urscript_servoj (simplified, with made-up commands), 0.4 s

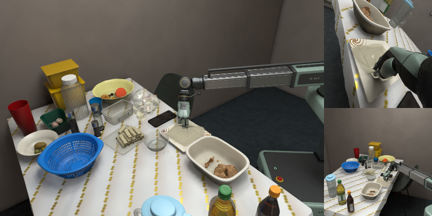R joints -2 86 199 199 37 -83 -87, 839 146 773, 0 0 -100, 7 100 0, 0, tips 15 39 125, 24 51 125, 6 49 126, -10 43 56. Torso joints 524. Camera 822 1217 1614, 11 -82 -56, -99 -10 -5
servoj([-0.0429, 1.4980, 0.199, 0.199, 0.6472, -1.4406, -1.5233])
rq_move(255)
set_thumb([0.015, 0.039, 0.125])
set_index([0.024, 0.051, 0.125])
set_middle([0.006, 0.049, 0.126])
set_ring([-0.010, 0.043, 0.056])
set_torso([0.524])

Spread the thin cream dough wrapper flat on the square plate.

servoj([-0.0425, 1.4909, 0.199, 0.199, 0.6475, -1.4355, -1.5279])
rq_move(147)
set_thumb([0.015, 0.016, 0.124])
set_index([0.024, 0.075, 0.125])
set_middle([0.006, 0.076, 0.125])
set_ring([-0.010, 0.041, 0.064])
